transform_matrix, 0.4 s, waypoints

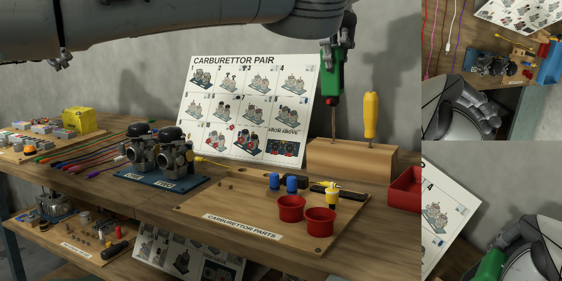R 850 -284 1079, -1 0 -100, 100 4 -1, 35, tips 14 21 134, 25 73 135, 6 73 135, -11 47 60. L 576 360 1159, -58 -80 18, -27 39 88, 22, tips 15 -31 134, 25 -69 136, 6 -70 135, -11 -70 131. Base. Camera -33 -636 1204, 74 60 -30, 61 -79 -8
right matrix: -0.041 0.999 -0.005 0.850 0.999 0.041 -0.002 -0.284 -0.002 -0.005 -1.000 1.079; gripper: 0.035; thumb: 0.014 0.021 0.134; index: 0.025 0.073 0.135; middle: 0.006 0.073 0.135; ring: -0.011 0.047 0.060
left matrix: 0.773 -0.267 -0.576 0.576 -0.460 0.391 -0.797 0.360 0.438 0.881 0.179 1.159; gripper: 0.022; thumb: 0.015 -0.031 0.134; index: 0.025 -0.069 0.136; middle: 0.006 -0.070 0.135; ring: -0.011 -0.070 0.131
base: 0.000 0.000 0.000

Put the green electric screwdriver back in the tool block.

right matrix: -0.041 0.999 -0.005 0.850 0.999 0.041 -0.002 -0.283 -0.002 -0.005 -1.000 1.047; gripper: 0.020; thumb: 0.013 0.069 0.115; index: 0.022 0.048 0.126; middle: 0.005 0.050 0.124
left matrix: 0.773 -0.267 -0.576 0.576 -0.459 0.391 -0.797 0.361 0.438 0.881 0.180 1.159; thumb: 0.015 -0.032 0.135
